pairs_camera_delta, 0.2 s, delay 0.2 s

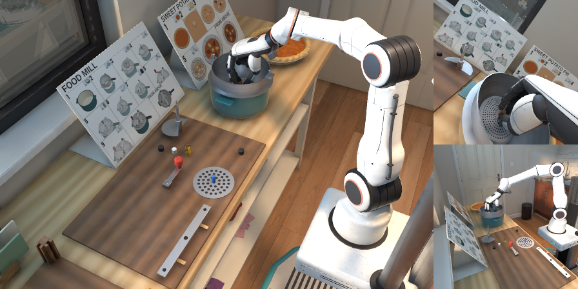R 87 -219 1507, -7 70 71, -88 -38 29, 11, tips 21 51 177, 34 83 178, 9 83 178, -14 58 92, -31 56 83. Camera 999, -1 -71 -70

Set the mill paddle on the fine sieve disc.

position x=-3 y=-30 z=-33 grip=+16 thumb thumb_x=+0 thumb_y=-10 thumb_z=+0 index index_x=+0 index_y=+9 index_z=+0 middle middle_x=+0 middle_y=+9 middle_z=+0 ring ring_x=+0 ring_y=-1 ring_z=+1 little little_x=+0 little_y=-1 little_z=+2
